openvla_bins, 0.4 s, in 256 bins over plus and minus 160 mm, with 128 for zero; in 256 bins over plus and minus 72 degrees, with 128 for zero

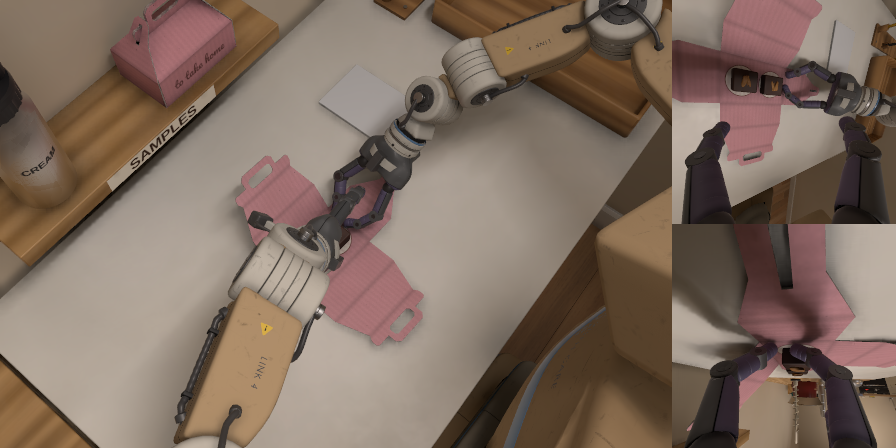R 14 -17 1107, -55 69 47, 61 72 -33, 14, tips 0 -16 146, 0 15 146. L -2 23 947, 22 -8 97, 43 -88 -17, 126, tips 0 74 146, 0 -73 146. Base. Camera 1003, 2 -44 -90

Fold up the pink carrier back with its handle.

128 128 128 128 128 128 41 128 128 128 128 128 128 172 169 139 111 127 150 255 128 128 128 128 128 128 128 128 128
